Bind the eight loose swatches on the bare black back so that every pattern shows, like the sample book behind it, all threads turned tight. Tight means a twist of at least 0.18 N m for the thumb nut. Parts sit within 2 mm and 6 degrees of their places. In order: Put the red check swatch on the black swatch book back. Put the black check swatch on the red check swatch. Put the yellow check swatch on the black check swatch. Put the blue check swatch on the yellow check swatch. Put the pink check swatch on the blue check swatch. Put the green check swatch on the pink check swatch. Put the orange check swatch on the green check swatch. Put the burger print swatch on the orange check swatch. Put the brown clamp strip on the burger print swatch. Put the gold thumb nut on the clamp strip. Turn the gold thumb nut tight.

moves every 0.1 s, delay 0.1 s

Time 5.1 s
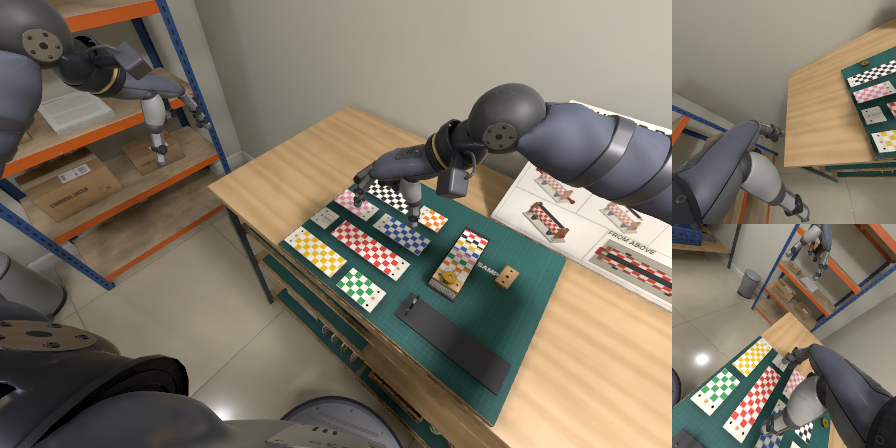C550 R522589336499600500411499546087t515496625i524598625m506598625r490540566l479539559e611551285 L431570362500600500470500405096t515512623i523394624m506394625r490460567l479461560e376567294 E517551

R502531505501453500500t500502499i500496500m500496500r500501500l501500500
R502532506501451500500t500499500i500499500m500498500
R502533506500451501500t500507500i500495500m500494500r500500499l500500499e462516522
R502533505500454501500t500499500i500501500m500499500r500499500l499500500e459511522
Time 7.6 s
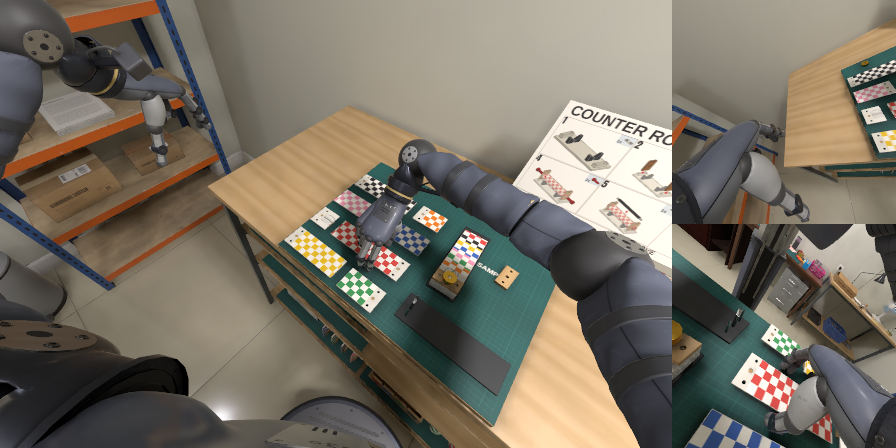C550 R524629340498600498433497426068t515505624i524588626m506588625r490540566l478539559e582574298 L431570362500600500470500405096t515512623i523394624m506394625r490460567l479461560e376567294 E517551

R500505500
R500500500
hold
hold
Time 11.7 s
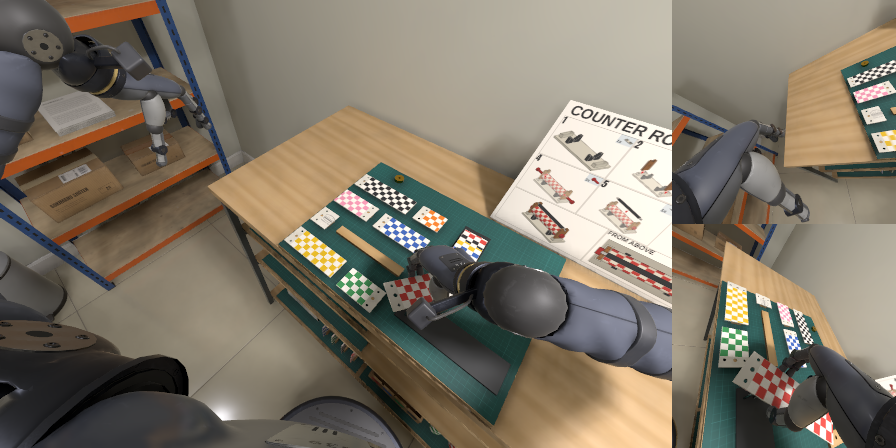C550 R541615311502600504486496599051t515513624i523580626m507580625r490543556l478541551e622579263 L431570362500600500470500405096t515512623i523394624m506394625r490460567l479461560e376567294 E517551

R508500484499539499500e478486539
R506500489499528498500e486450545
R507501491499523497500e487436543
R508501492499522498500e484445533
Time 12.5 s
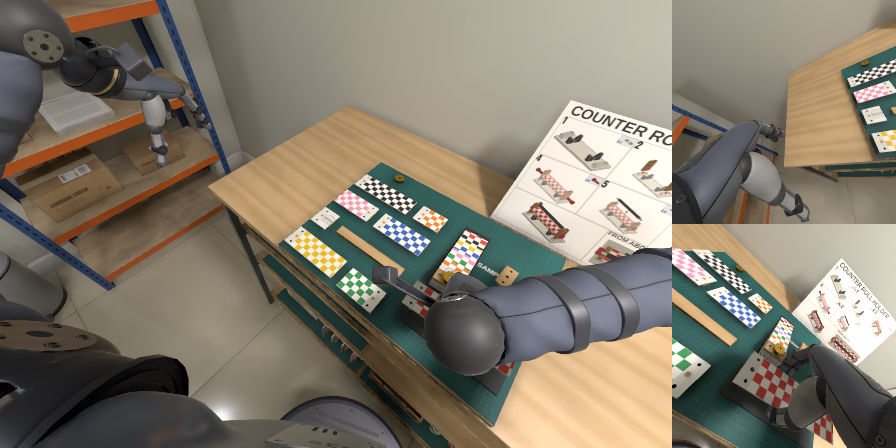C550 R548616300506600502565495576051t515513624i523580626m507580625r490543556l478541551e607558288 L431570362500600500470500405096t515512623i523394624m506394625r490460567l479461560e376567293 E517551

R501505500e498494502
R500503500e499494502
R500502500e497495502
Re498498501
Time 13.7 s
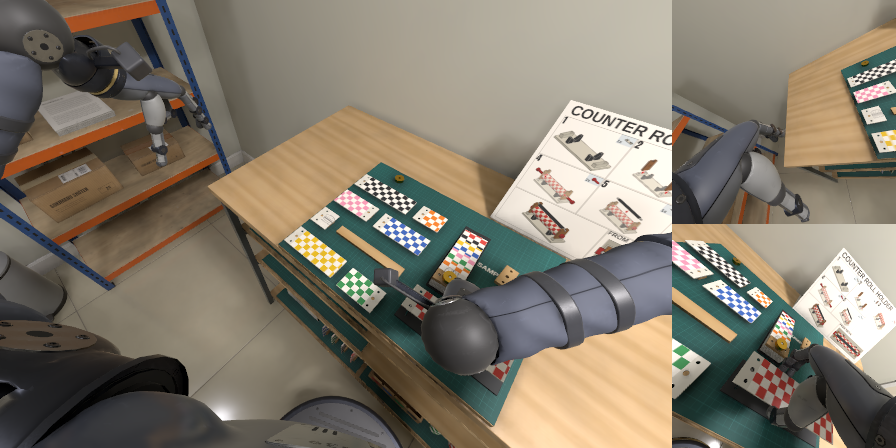C550 R548620300503600501566497575051t515513624i523580626m507580625r490543556l478541551e606552289 L431570362500600500470500405096t515512623i523394624m506394625r490460567l479461560e376567293 E517551

R500502500
hold
hold
hold
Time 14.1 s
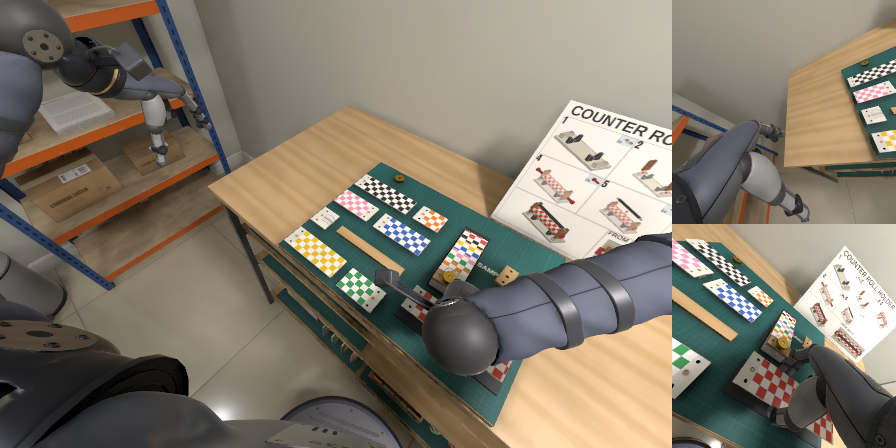C550 R548620300503600501566498575051t515513624i523580626m507580625r490543556l478541551e606551289 L431570362500600500470500405096t515512623i523394624m506394625r490460567l479461560e376567293 E517551

R500502500
R500505500
R500509500
R500513499
R500514500500500501500
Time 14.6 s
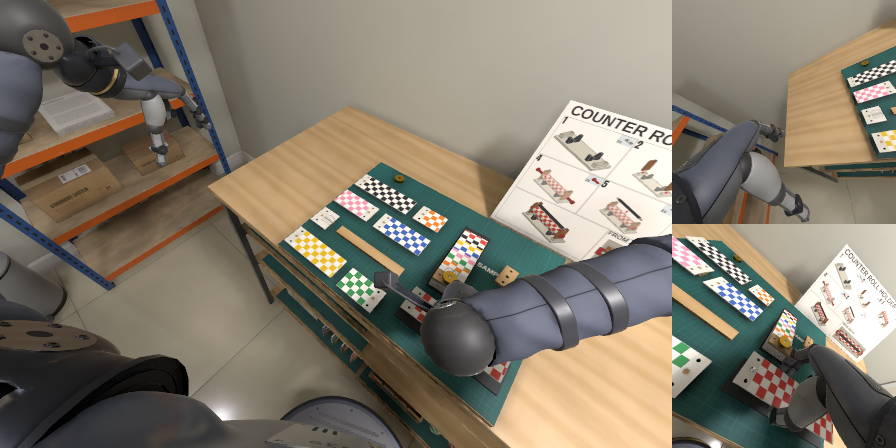C550 R548623300503600501566498575051t515513624i523580626m507580625r490543556l478541551e606553289 L431570362500600500470500405096t515512623i523394624m506394625r490460567l479461560e376567293 E517551

R500514500
R500510500
R500507499t501510499i500496499m499496499l500501500
Rt500503500i500499500m500499500l500501500
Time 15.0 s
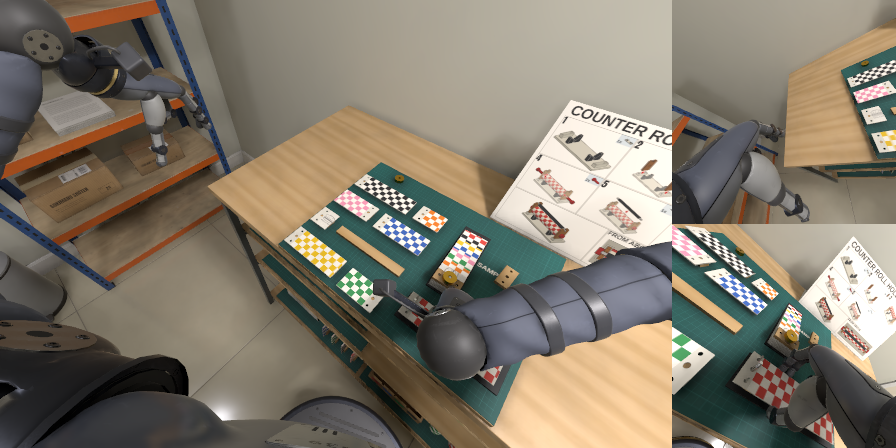C550 R548628300502600501566498575051t515513624i523580626m507580625r490543556l478541551e605557289 L431570362500600500470500405096t515512623i523394624m506394625r490460567l479461560e376567293 E517551

Rt500499500i500501500m500501500l500499500
Rt500498500i500502500m500502500l500499500
Rt500497500i500503500m500503500
Rt500497500i500504500m500503500
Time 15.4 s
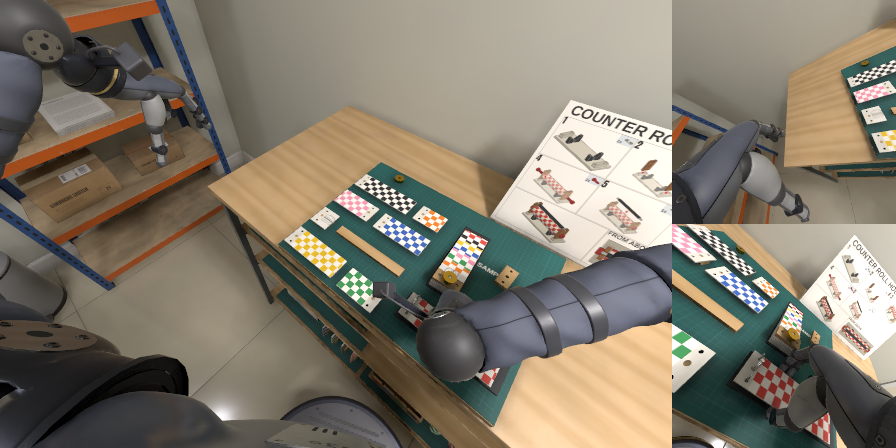C550 R548629300502600501566498575055t515512625i524582625m506581625r490543556l478541551e605557289 L431570362500600500470500405096t515512623i523394624m506394625r490460567l479461560e376567293 E517551

Rt500497500i500502500r500499501l501500501
Ri500501500r500500503l501498503
R500499500m500501500r500499504l501499505
R500494500r500497505
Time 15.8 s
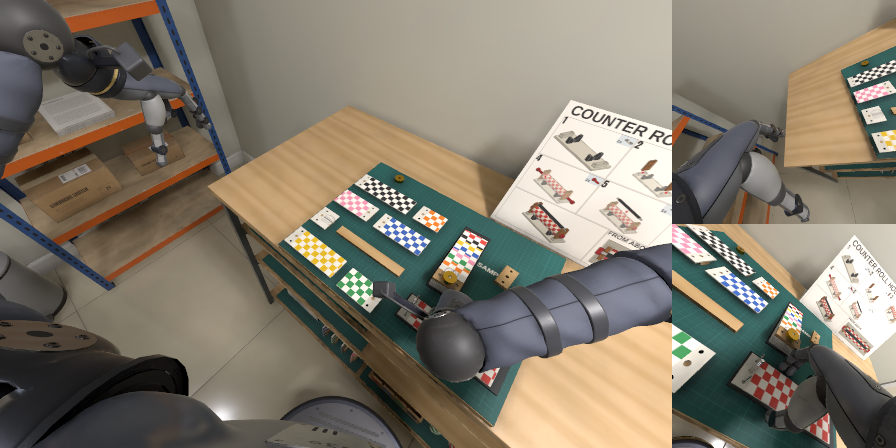C550 R548629300502600501566498575061t515508625i524585625m506584625r490543558l478540553e605557289 L431570362500600500470500405096t515512623i523394624m506394625r490460567l479461560e376567293 E517551

R500488500t500499500i500501500m500502500r500498506l500500502e500489501
R500478501l500500502
R499471505i500501500r500501503e500474501
R497474516i500501500r500500502l501500502e500473501
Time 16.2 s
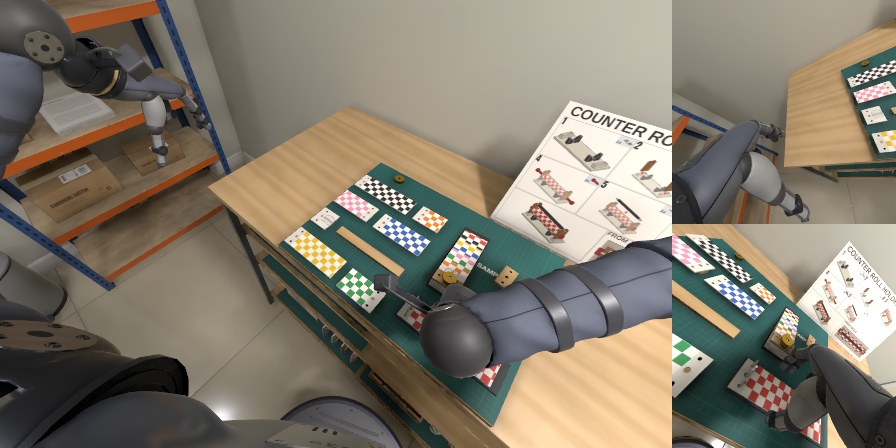C550 R548623300502600501566498575063t515508625i524585625m506586625r490540564l478539557e606553289 L431571362500600500470500405096t515512623i523394624m506394625r490460567l479461560e376568293 E517551

R494481529e497480502
R492490542l500500502e494490504
R490496551l500500502e488492508
R490499555
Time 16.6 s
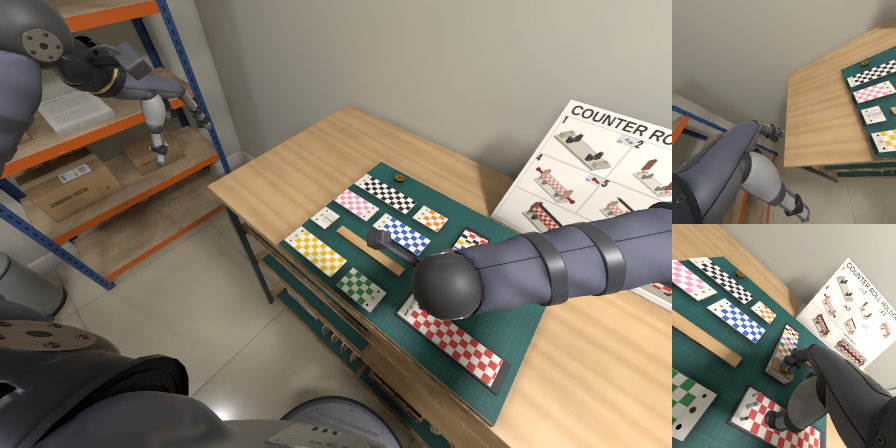C550 R545615314502600500566498575063t515508625i524586625m506586625r490540566l478539559e604545290 L431570362500600500470500405096t515512623i523394624m506394625r490460567l479461560e376567294 E517551

R489499556501500500500
R489500556
R489500555e480501512
R490500555e476502513
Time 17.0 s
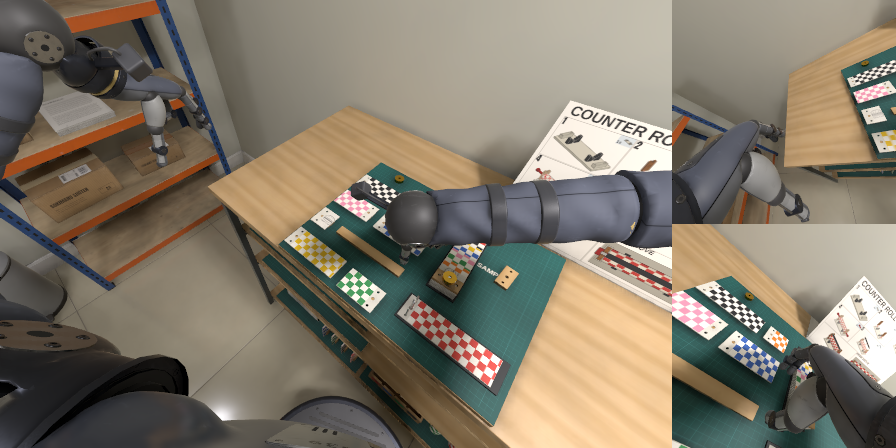C550 R540615338502600500566498575063t515508625i524586625m506586625r490540566l478539560e597544295 L431570362500600500470500405096t515512623i523394624m506394625r490460567l479461560e376567293 E517551

R490499556e474503513
R489500556e471504513
R489501556502501500500e468508513
R489500556e463509513
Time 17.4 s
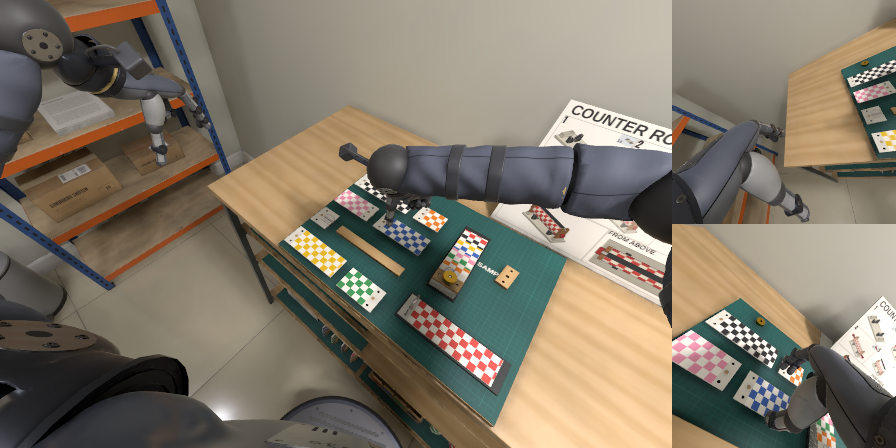C550 R535614362502600500566498575063t515508625i524586625m506586625r490540566l478539560e586545300 L431570362500600500470500405096t515512623i523394624m506394625r490460567l479461560e376567294 E517551

R489500555e462515512
R489500553e458526509
R490503550e454531505
R494510538501500500500e457526503
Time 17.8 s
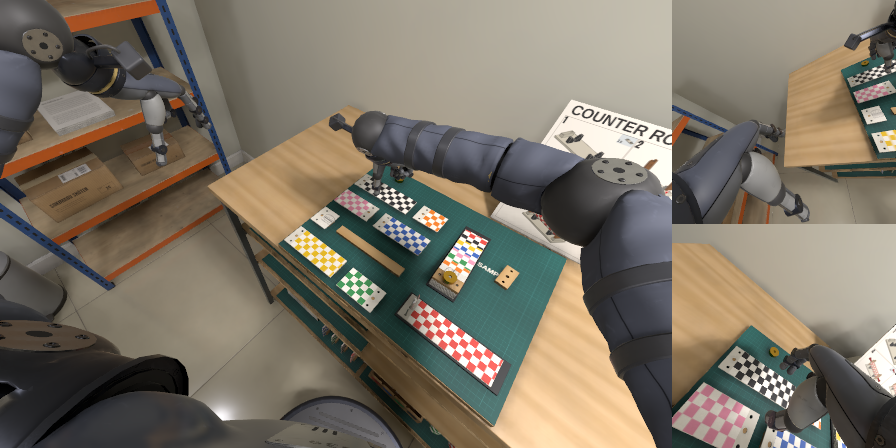C550 R531614385502600501567498574063t515508625i524586625m506586625r490540566l478539560e569552305 L431570362500600500470500405096t515512623i523394624m506394625r490460567l479461560e376567293 E517551

R496516524e465521500
R498520512e477517499
R500523504e488513498
R501520500
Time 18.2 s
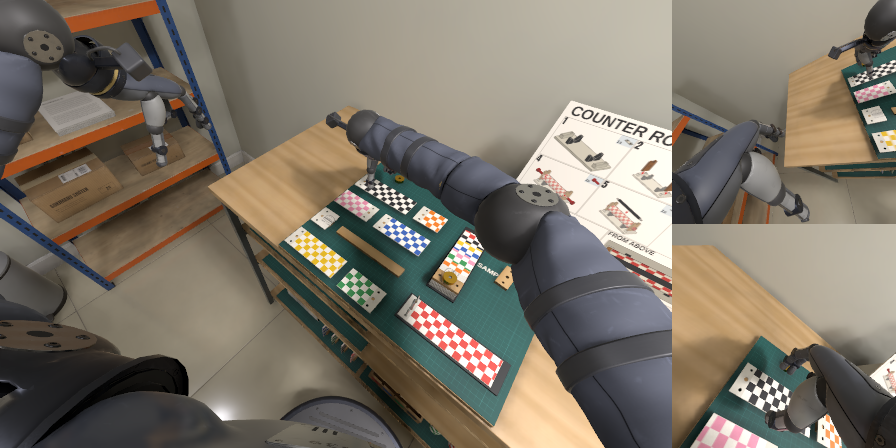C550 R529621394502600501567498574063t515508625i524586625m506586625r490540566l478539560e554561306 L431570362500600500470500405096t515512623i523394624m506394625r490460567l479461560e376567293 E517551

R500513500
R500506500
hold
hold
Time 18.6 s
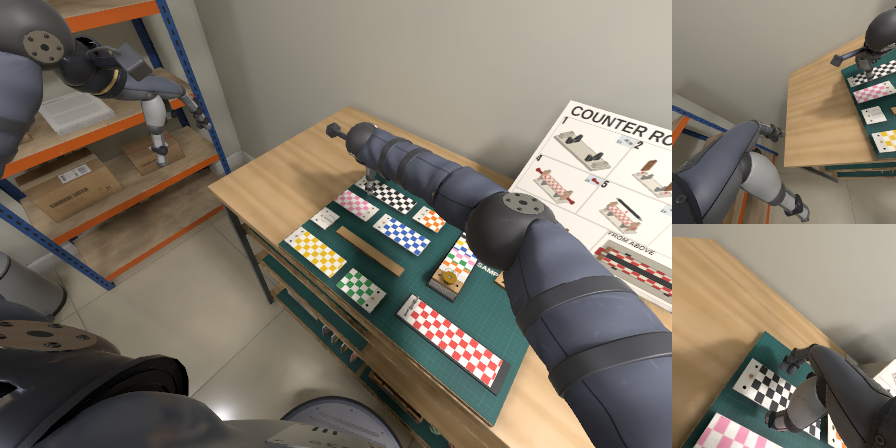C550 R529626394502600502567498574063t515508625i524586625m506586625r490540566l478539560e552564305 L431570362500600500470500405096t515512623i523394624m506394625r490460567l479461560e376567293 E517551

hold
R501502500
R500504500
R500507500
R500509500
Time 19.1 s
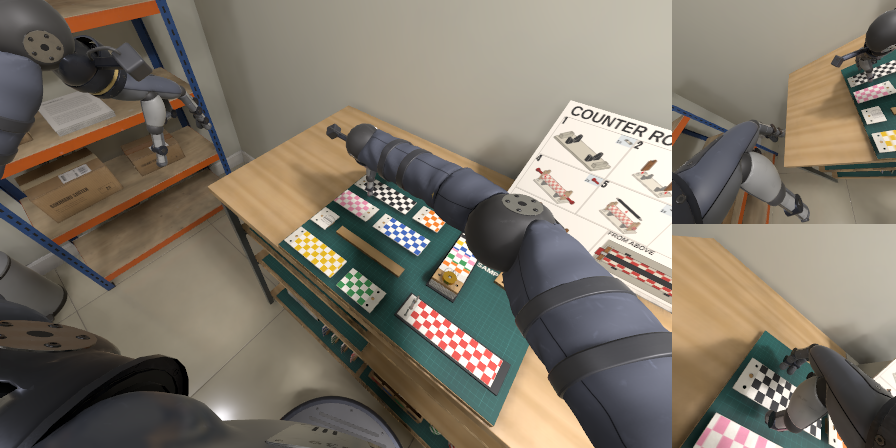C550 R529626394502600502567497574063t515508625i524586625m506586625r490540566l478539560e552564305 L431570362500600500470500405096t515512623i523394624m506394625r490460567l479461560e376567293 E517551

R500509500
R500506500
hold
hold
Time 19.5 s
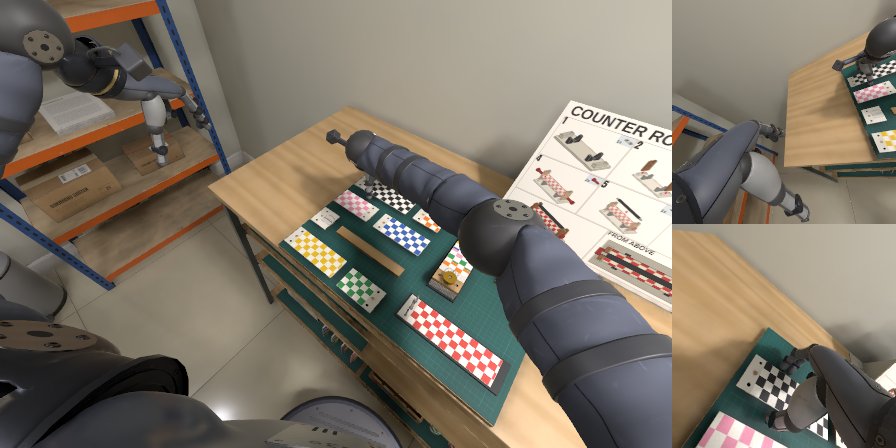C550 R529630394502600502567497574063t515508625i524586625m506586625r490540566l478539560e550566305 L431570362500600500470500405096t515512623i523394624m506394625r490460567l479461560e376567293 E517551

Rt500504500i500496500m500496500
Rt500510500i500490500m500495500
Rt500504500i500495500m500495500
Rt500504500i500495500m500495500
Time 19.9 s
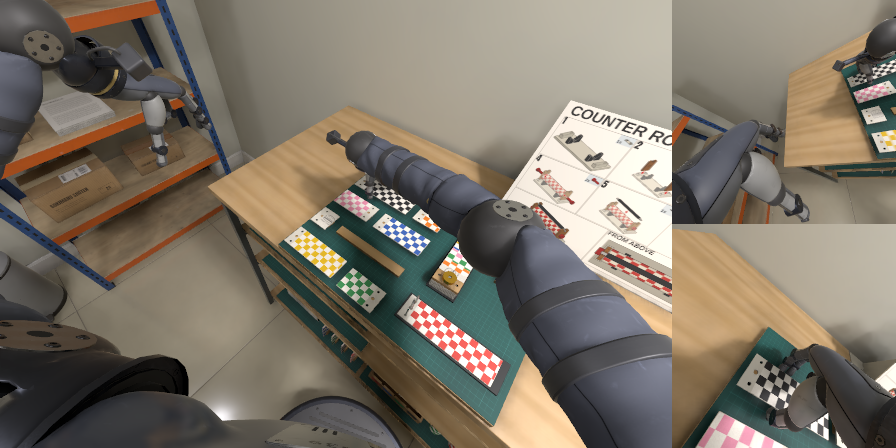C550 R529630394502600502567497574054t515512625i524581626m506582625r490540566l478539560e550566305 L431570362500600500470500405096t515512623i523394624m506394625r490460567l479461560e376567293 E517551

Rt500498500i500501500m500495500
Rt500501500i500499500m500499500
Rt501507499i500498499m500499499r500500499l501500499
Rt501513499i499495499m500497499r500500497l501500497
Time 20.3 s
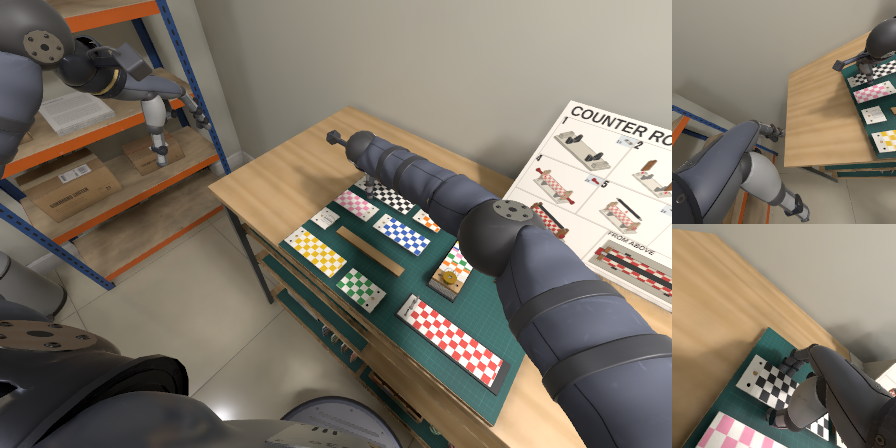C550 R529630394502600502567497574054t515511625i524580626m506580626r490540566l478539560e550566305 L431570362500600500470500405096t515512623i523394624m506394625r490460567l479461560e376567293 E517551

Ri499495500m500496499
R500494500t500512499i499493500m500494499r500500497l501500497
R500487499i500492500m500493499r500500497l501500498
R500477499l500500498
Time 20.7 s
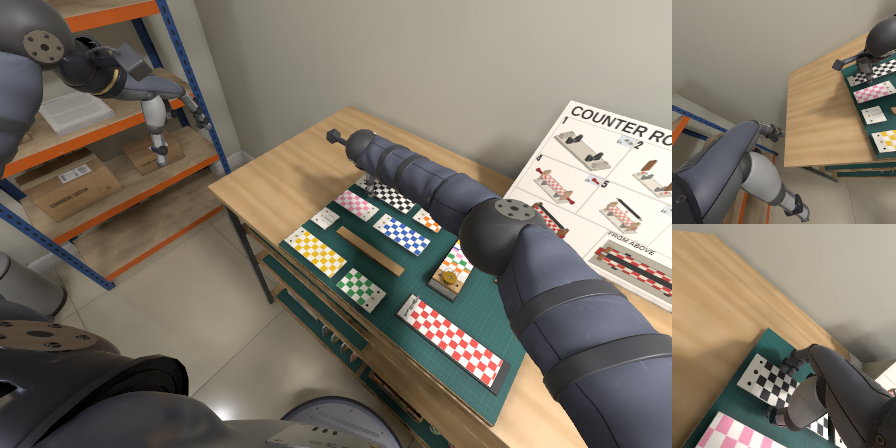C550 R529628394502600502567497574052t515513624i523580626m506580625r490540562l479539556e551566305 L431570362500600500470500405096t515512623i523394624m506394625r490460567l479461560e376567293 E517551

R501470497r500500497l500500498
R503471487
R505478474r500501497l500501498e541484500
R508488460e550492495
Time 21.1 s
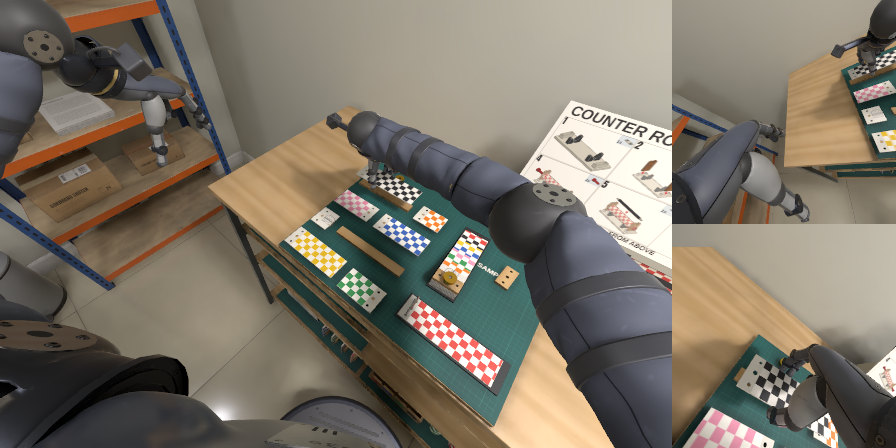C550 R530617390502600502567497574051t515513625i524579626m507580625r490540559l479540554e558561306 L431570362500600500470500405096t515512623i523394624m506394625r490460567l479461560e376567293 E517551

R510496450e549501492
R511499445499500500500r499501498l500501498
R511499443499500499500
R510500443
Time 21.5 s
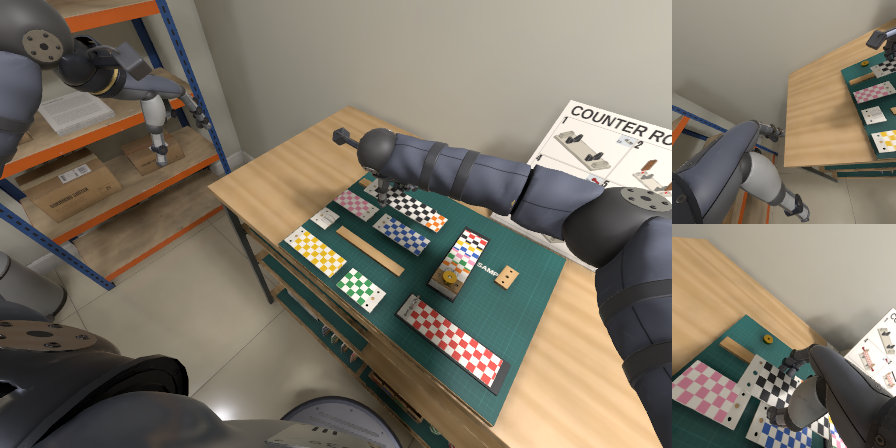C550 R534615370502600503567497574051t515513625i524579626m507580625r490541557l478541552e579559302 L431570362500600500470500405096t515512623i523394624m506394625r490460567l479461560e375567293 E517551

R510501443r500502499l500501499e530502487
R510501444e527500487
R511500444498500499500e525499487
R510500443e522489489
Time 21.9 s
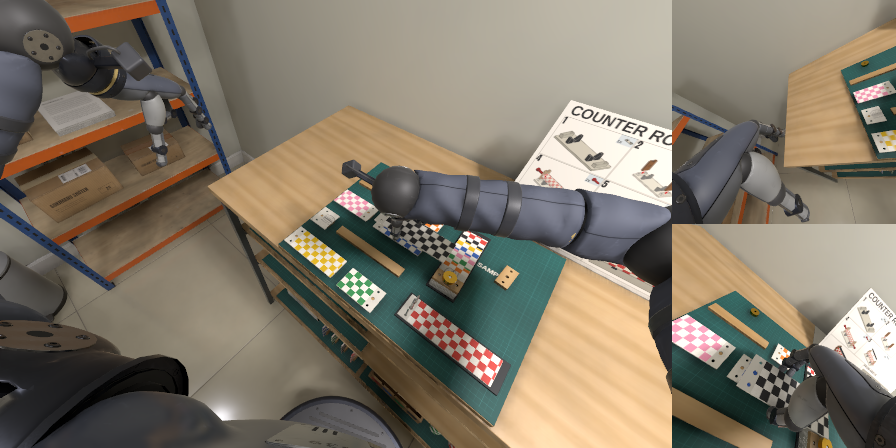C550 R538615346503600503567496574051t515513625i524579626m507580625r490543556l478542551e593560297 L431570362500600500470500405096t515512623i523394624m506394625r490460567l479461560e376567293 E517551

R510500443e517474492
R510500444e512466495
R510500444e505463496
R510501445499500499500e501465498
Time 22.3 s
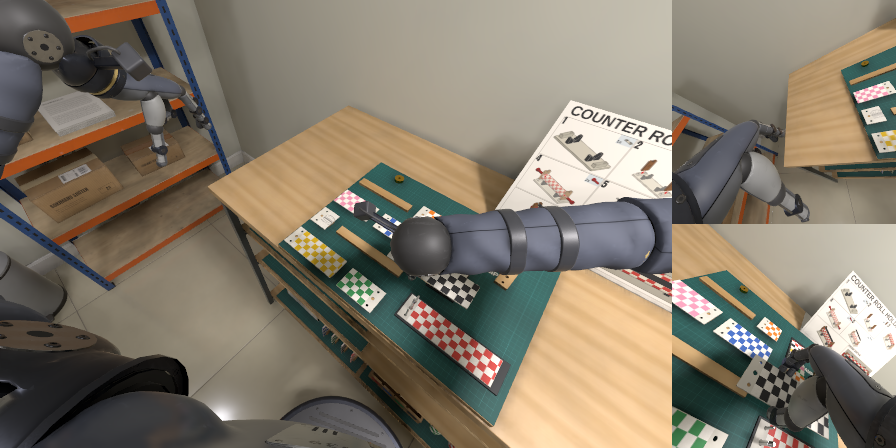C550 R543614322504600502567496575051t515513625i524579626m507580625r490543556l478542551e601551293 L431570362500600500470500405096t515512623i523394624m506394625r490460567l479461560e376567293 E517551

R510501449e498473499
R508504461498501499500e499490500
R505506475e499501501
R502508488
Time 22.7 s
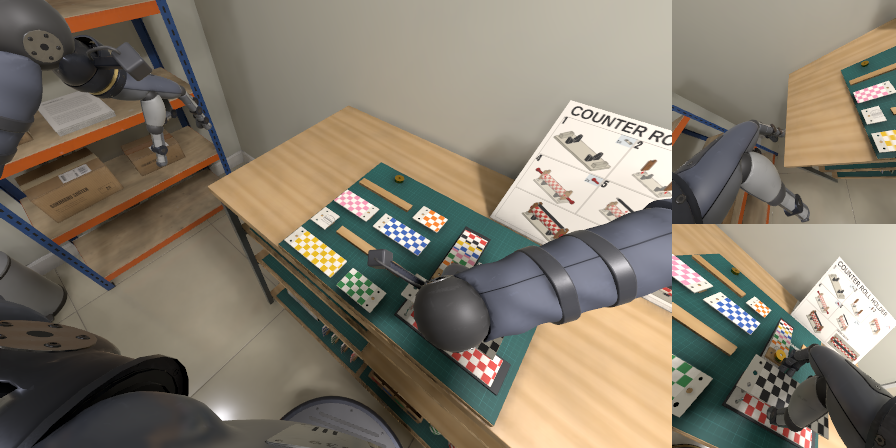C550 R546615303505600502567496574051t515513625i524579626m507580625r490543556l478542551e602541292 L431570362500600500470500405096t515512623i523394624m506394625r490460567l479461560e376567293 E517551

R500508496
R499507499
R500504500
hold
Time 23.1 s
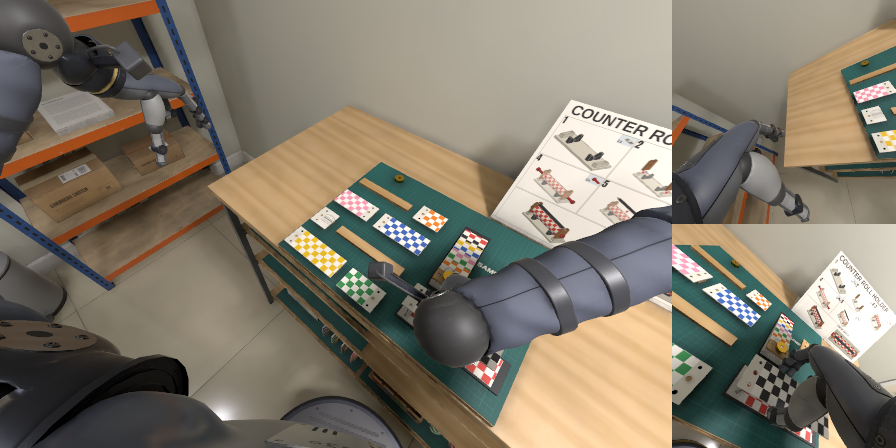C550 R546618301505600501567496574051t515513625i524579626m507580625r490543556l478542551e601543292 L431570362500600500470500405096t515512623i523394624m506394625r490460567l479461560e376567293 E517551

hold
R500500500
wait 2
R500501500501500501500
R501503500501500502500t502512499
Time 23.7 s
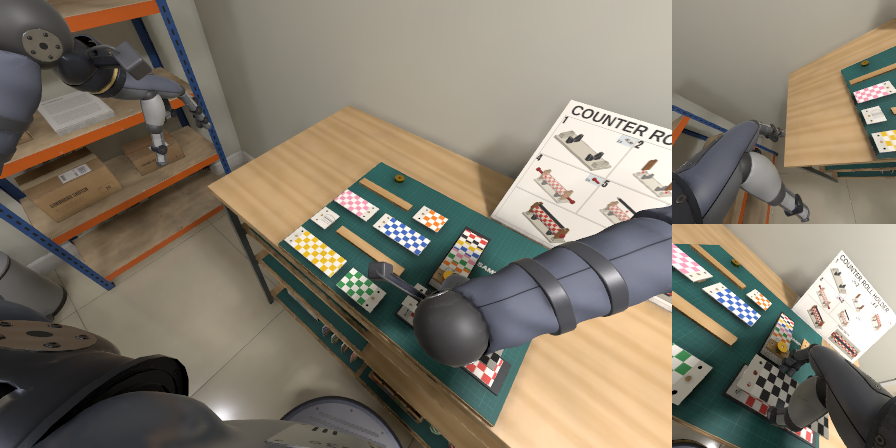C550 R547618301505600501567496574051t515513625i524579626m507580625r490543556l478542551e601543292 L431570362500600500470500405096t515512623i523394624m506394625r490460567l479461560e376567293 E517551

R501504500501501503500
R501504499
R500504499501500501500
R500504500
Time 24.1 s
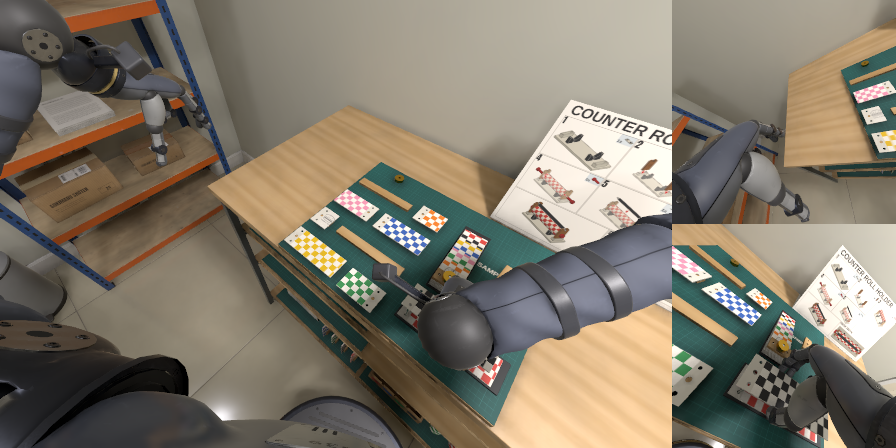C550 R547620301502600502568497573051t516513625i524579626m507579625r490543556l478542551e602544292 L431570362500600500470500405096t515512623i523394624m506394625r490460567l479461560e375567293 E517551

R500503500
hold
hold
hold
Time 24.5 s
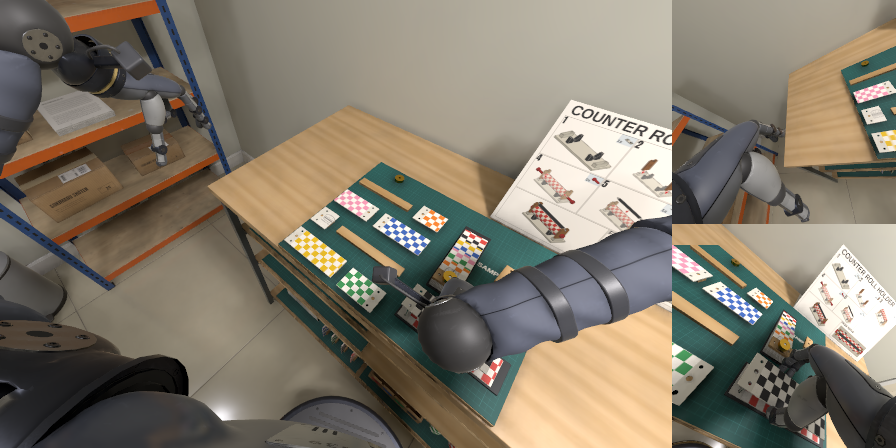C550 R547621301501600503568497574051t516513625i524579626m507579625r490543556l478542551e602545292 L431570362500600500470500405096t515512623i523394624m506394625r490460567l479461560e376567293 E517551

R500499500
R500497500t500512498m499495499
R500495500
R500495500
R501495500
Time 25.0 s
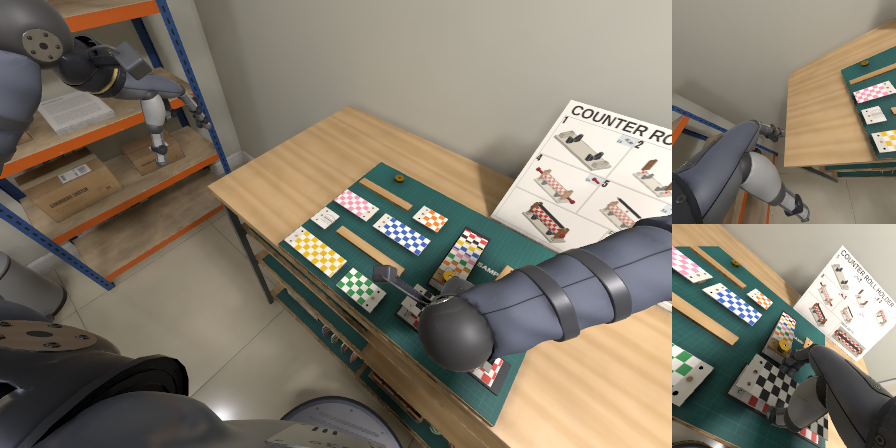C550 R547620301501600503568497574051t516513624i524579626m506580625r490543556l478542551e603545291 L431570362500600500470500405096t515512623i523394624m506394625r490460567l479461560e376567293 E517551

hold
R500498500
hold
hold
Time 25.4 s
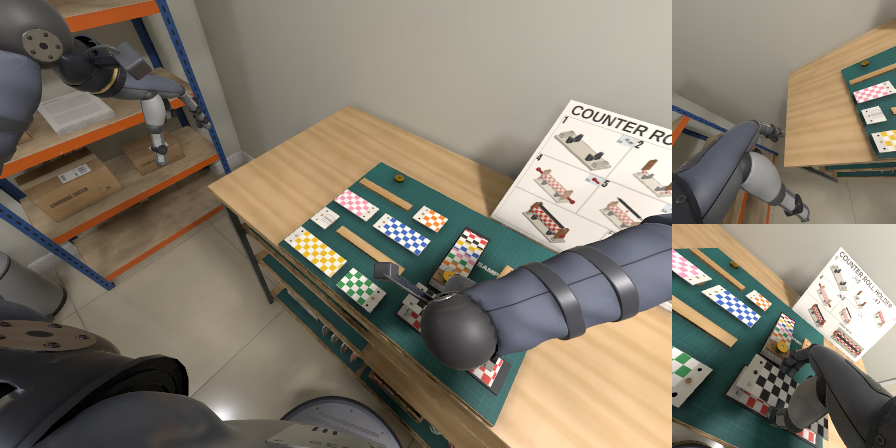C550 R547618302502600503568497574051t515513624i524579626m506580625r490543556l478542551e603544291 L431570362500600500470500405096t515512623i523394624m506394625r490460567l479461560e375567293 E517551

hold
R500501499
R500502499
R500503499500499499500
R500504500t499512499m501495499
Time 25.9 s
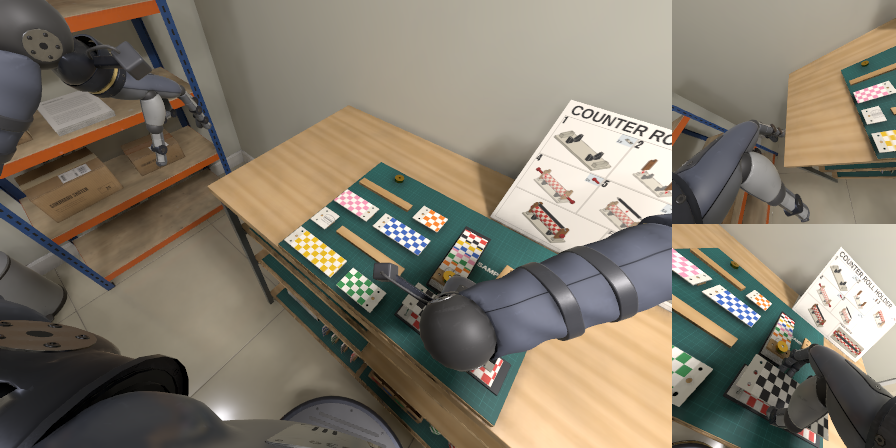C550 R547619301502600503568497574051t515513624i524579626m506580625r490543556l478542551e603544291 L431570362500600500470500405096t515512623i523394624m506394625r490460567l479461560e376567293 E517551

R500504500
R500504500
hold
R500501500
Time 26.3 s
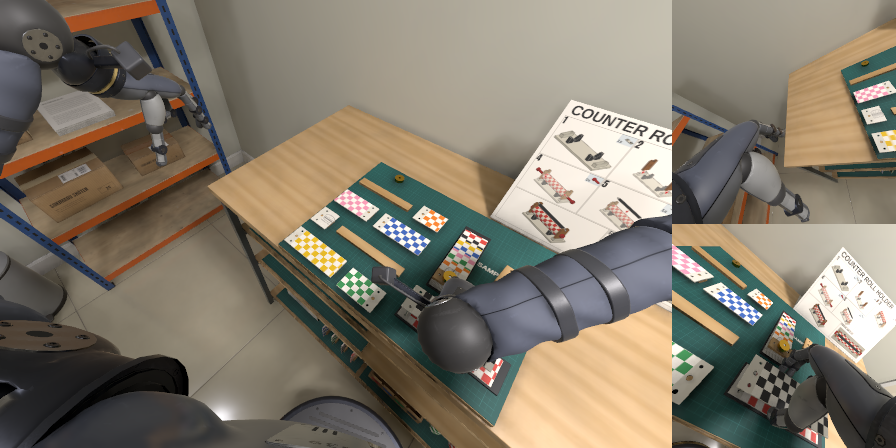C550 R547620301502600503567496574051t514513624i524579626m507580625r490543556l478542551e602545292 L431570362500600500470500405096t515512623i523394624m506394625r490460567l479461560e376567293 E517551

hold
Rt502513499i499494499m499495499
hold
hold
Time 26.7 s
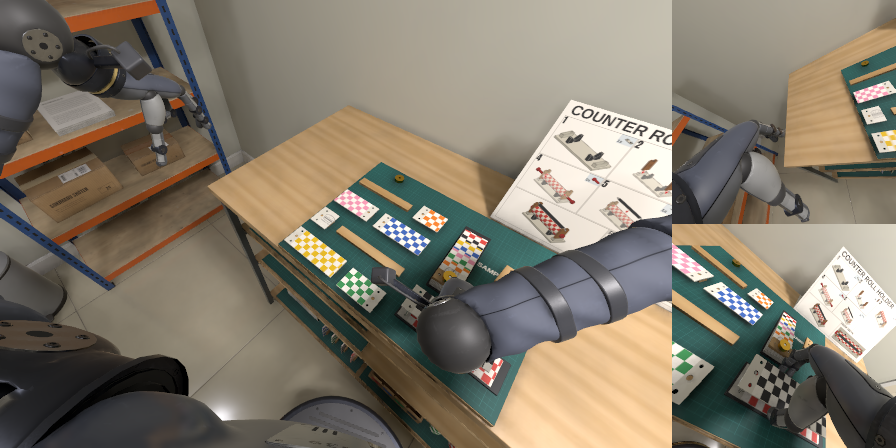C550 R547621301502600503567496574051t514513624i524579626m507580625r490543556l478542551e602546292 L431570362500600500470500405096t515512623i523394624m506394625r490460567l479461560e376567293 E517551

R500499500
R500498500
R500495500
R501494499
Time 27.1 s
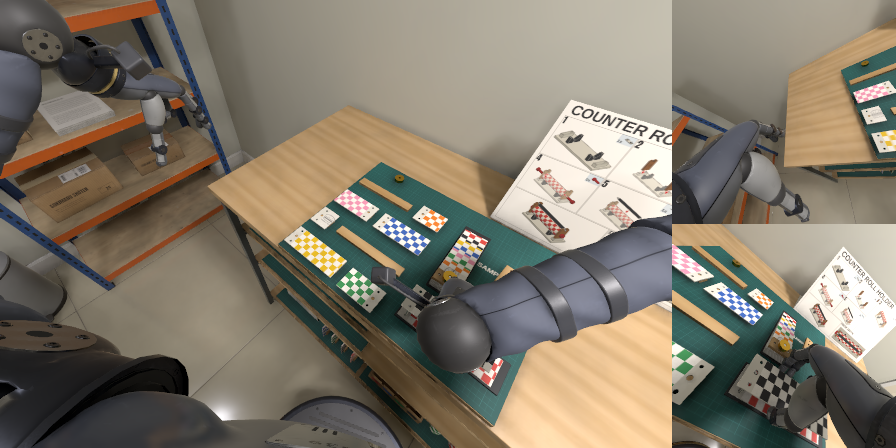C550 R547620301502600503567496574051t515513624i524579625m506580625r490543556l478542551e602545292 L431570362500600500470500405096t515512623i523394624m506394625r490460567l479461560e376567293 E517551

R501495499
R500497500
hold
R500499500
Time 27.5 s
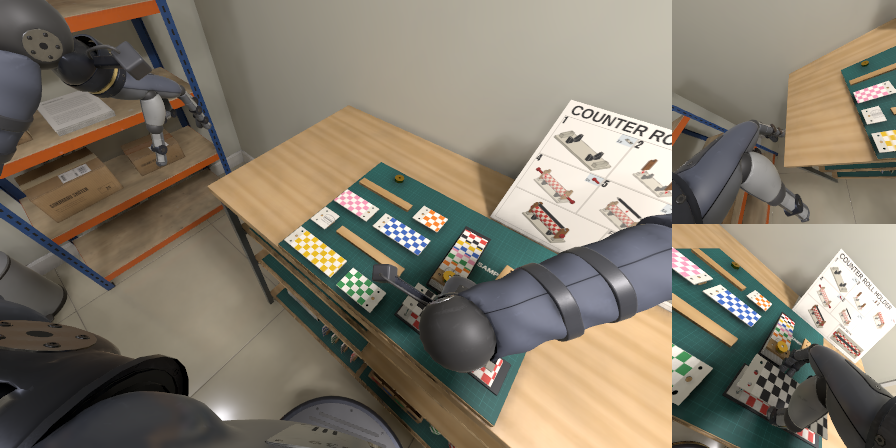C550 R547618301502600503567496574051t515513624i524579625m506580625r490543556l478542551e603544291 L431570362500600500470500405096t515512623i523394624m506394625r490460567l479461560e375567293 E517551

hold
hold
R500501500499500500500
R500502500
R500504500499500499500e498500502
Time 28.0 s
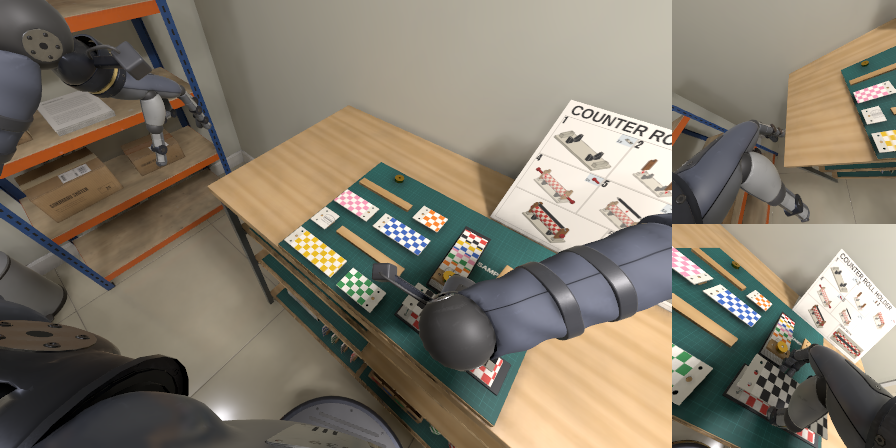C550 R547618301502600502567497574051t515513624i524579625m506580625r490543556l478542551e603544291 L431570362500600500470500405096t515512623i523394624m506394625r490460567l479461560e376567293 E517551

R500505500499501499500e496500503
R499504500
R499504500
R500503500
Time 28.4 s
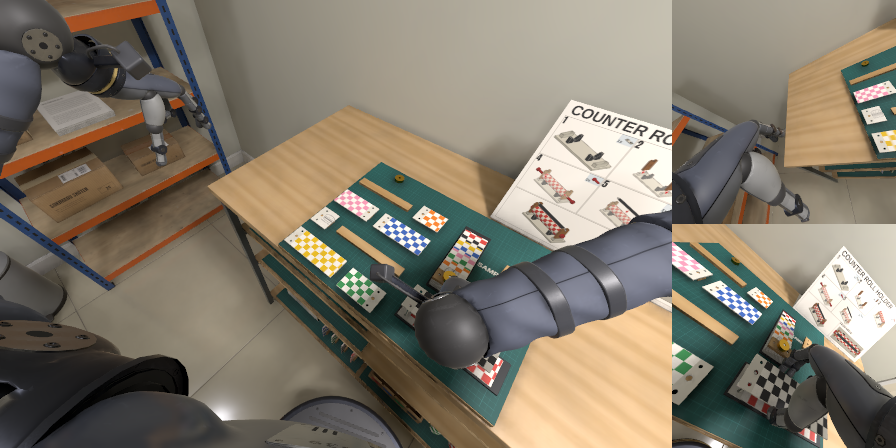C550 R547620301503600501568497574051t515513624i524579625m506580625r490543556l478542551e602544292 L431570362500600500470500405096t515512623i523394624m506394625r490460567l479461560e376567293 E517551

hold
hold
R500502500
R500505500
R500509500
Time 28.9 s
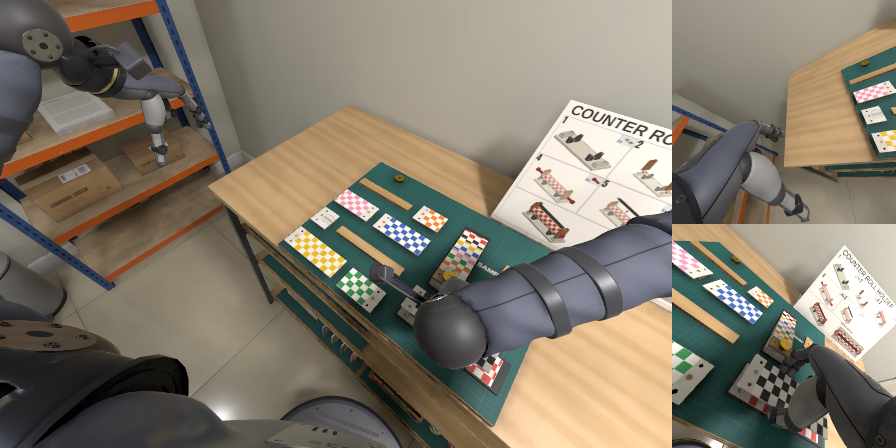C550 R547621301503600501568497574051t515513624i524579625m506580625r490543556l478542551e601545292 L431570362500600500470500405096t515512623i523394624m506394625r490460567l479461560e376567293 E517551

R500512499
R500514499
R501514500
R500510500
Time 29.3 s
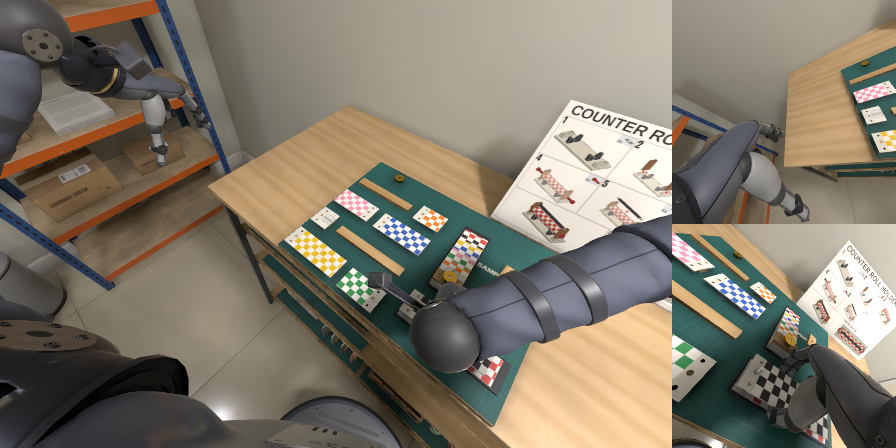C550 R547626301503600501567497574051t515513624i524579625m506580625r490543556l478542551e601549293 L431570362500600500470500405096t515512623i523394624m506394625r490460567l479461560e376567293 E517551

R500506500t500509499i500495499m500496499
R500503500t500503500i500498500m500499500
Rt500499500i500501500m500501500
Rt500498500i500502500m500502500
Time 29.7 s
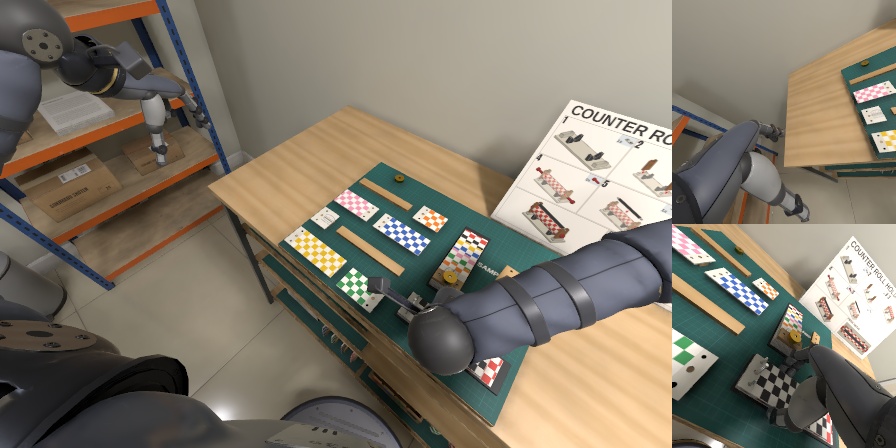C550 R547629301503600501567497574052t515512624i524579625m506580625r490543556l478542551e600551293 L431570362500600500470500405096t515512623i523394624m506394625r490460567l479461560e376567293 E517551

Rt500497500i500503500m500503500
Rt500497500i500504500m500504500
Rt500497500m500503500
Rt500499500r500499502l500499501
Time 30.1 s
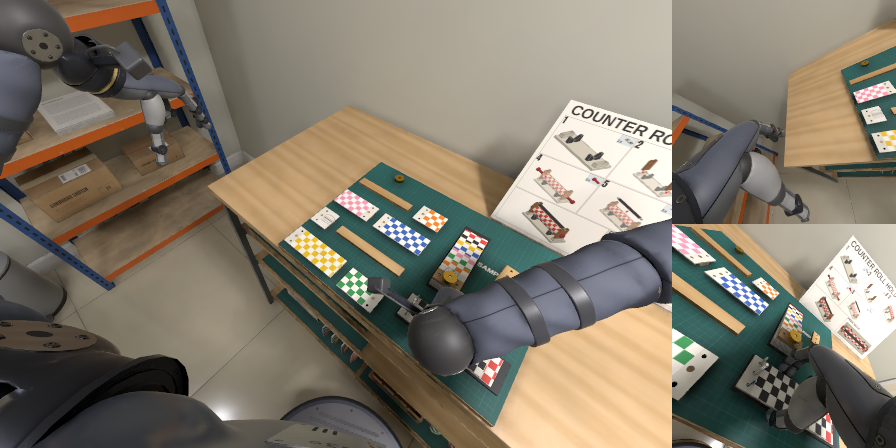C550 R547629301503600501567497574058t515509624i524583625m506583625r490543556l478542551e600551293 L431570362500600500470500405096t515512623i523394624m506394625r490460567l479461560e376567293 E517551

R500499500r500498506l501497503
R500495500r500499505l501498506
R500489500t500499500i500501500m500501500r500499503l501499504e502488500
R500479500r500498504l500500502
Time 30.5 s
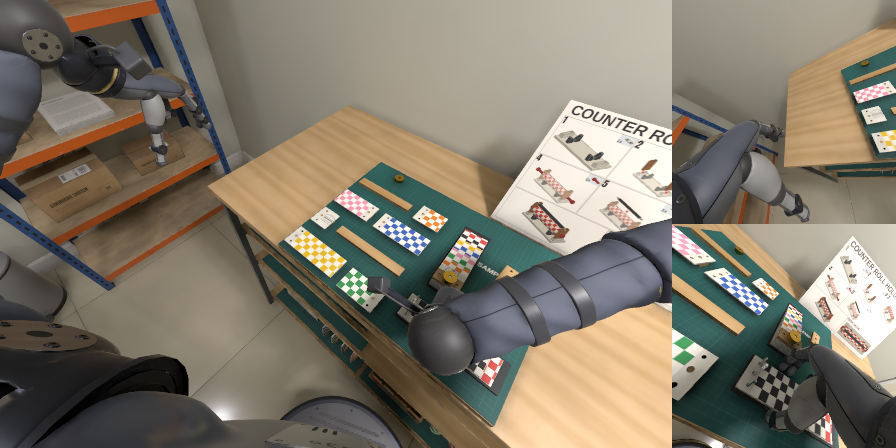C550 R547628301503600501568497574061t514508624i524585625m506585625r490541560l478540554e600551293 L431570362500600500470500405096t515512623i523394624m506394625r490460567l479461560e376567293 E517551

R498472501i500502500m500501500l500500502
R490473507i500501500m500501500r500499503
R481479514r500500502
R470488522l500500502e471484516
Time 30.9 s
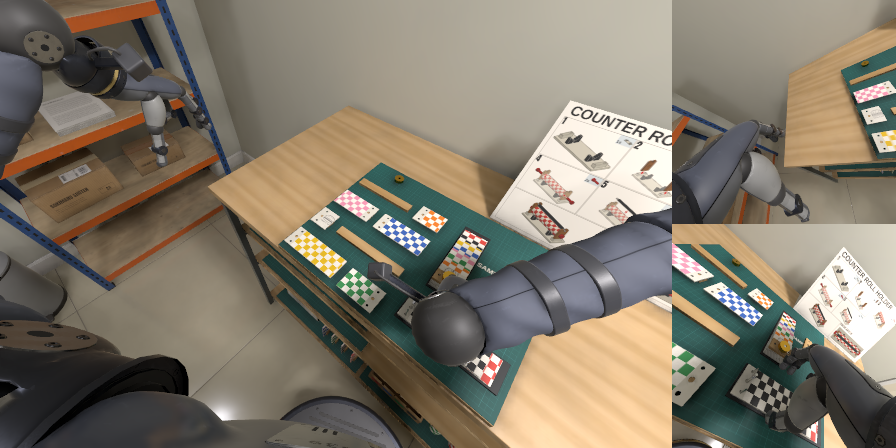C550 R545619303503600501568497574063t514508624i524586625m506586625r490539564l478540557e600544293 L431570362500600500470500405096t515512623i523394624m506394625r490460567l479461560e375567293 E517551

R461495528500499501500r500501501e460481519
R456498531r500501501e457490518
R456498532e460500516
R457499531l501499501e462507513
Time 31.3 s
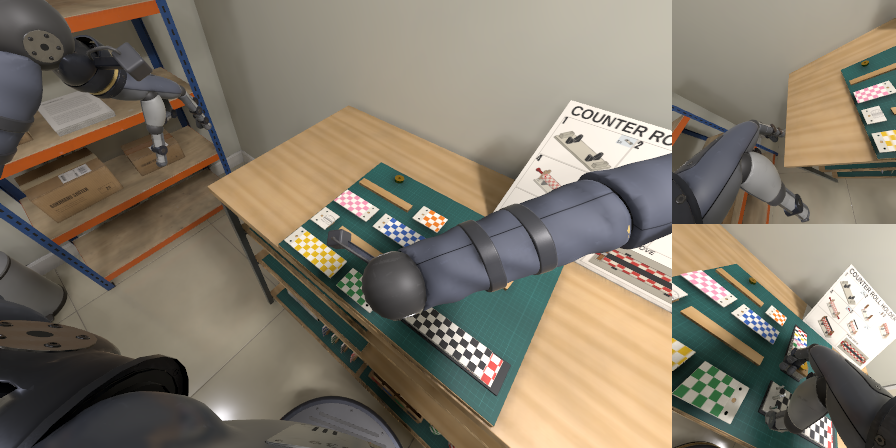C550 R530615314503600501567497574064t514507624i524586625m506586625r490540566l478540559e586538300 L431570362500600500470500405096t515512623i523394624m506394625r490460567l479461560e376567293 E517551

R457499532e466521512
R456500531501500501500e469538509
R456499532e469541506
R457500531e463537504
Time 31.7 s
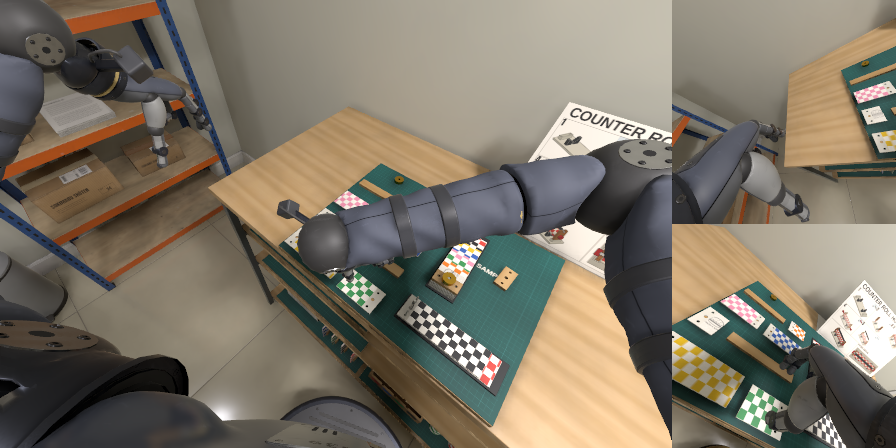C550 R511615327502600501567498574064t514507624i524586625m506586625r490540566l479539560e570548305 L431571362500600500470500405096t515512623i523394624m506394625r490460567l479461560e376567293 E517551

R458499531e459520502
R460501529e459512500
R463502528e461513497
R473509520e470515496
